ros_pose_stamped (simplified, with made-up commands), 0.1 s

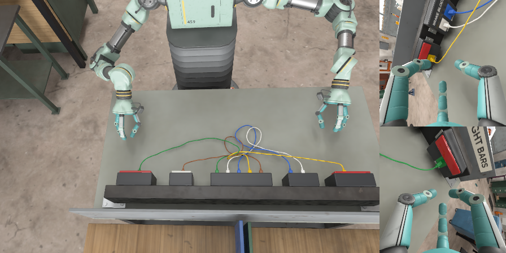R 595 -308 996, 77 -4 -63, 27 -88 39, 29, tips 0 -23 147, 19 11 147, -20 11 147. L 569 511 984, 83 -13 -55, -41 -80 -43, 55, tips 0 36 146, 30 -18 146, -31 -18 146. Base. Camera 1026 32 1988, -42 -7 -90, -2 100 -7
right_pose: {position: {x: 0.5955, y: -0.3080, z: 0.9957}, orientation: {x: 0.878, y: 0.213, z: 0.412, w: 0.122}}
right_gripper: {position: 0.0292}
right_thumb: {thumb_x: 0.0000, thumb_y: -0.0227, thumb_z: 0.1467}
right_index: {index_x: 0.0193, index_y: 0.0115, index_z: 0.1467}
right_middle: {middle_x: -0.0197, middle_y: 0.0114, middle_z: 0.1469}
left_pose: {position: {x: 0.5692, y: 0.5110, z: 0.9838}, orientation: {x: -0.827, y: 0.300, z: -0.466, w: 0.093}}
left_gripper: {position: 0.0547}
left_thumb: {thumb_x: 0.0000, thumb_y: 0.0355, thumb_z: 0.1465}
left_index: {index_x: 0.0304, index_y: -0.0176, index_z: 0.1461}
left_middle: {middle_x: -0.0306, middle_y: -0.0177, middle_z: 0.1463}
base: {forward: 0.0000, left: 0.0000, turn_left: 0.000}

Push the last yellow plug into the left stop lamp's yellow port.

right_pose: {position: {x: 0.5956, y: -0.3083, z: 0.9956}, orientation: {x: 0.878, y: 0.213, z: 0.412, w: 0.121}}
right_thumb: {thumb_x: 0.0000, thumb_y: -0.0225, thumb_z: 0.1467}
right_index: {index_x: 0.0196, index_y: 0.0116, index_z: 0.1468}
right_middle: {middle_x: -0.0196, middle_y: 0.0121, middle_z: 0.1470}
left_pose: {position: {x: 0.5155, y: 0.4887, z: 0.9991}, orientation: {x: -0.805, y: 0.382, z: -0.452, w: 0.042}}
left_thumb: {thumb_x: 0.0000, thumb_y: 0.0351, thumb_z: 0.1464}
left_index: {index_x: 0.0305, index_y: -0.0178, index_z: 0.1461}
left_middle: {middle_x: -0.0307, middle_y: -0.0176, middle_z: 0.1461}
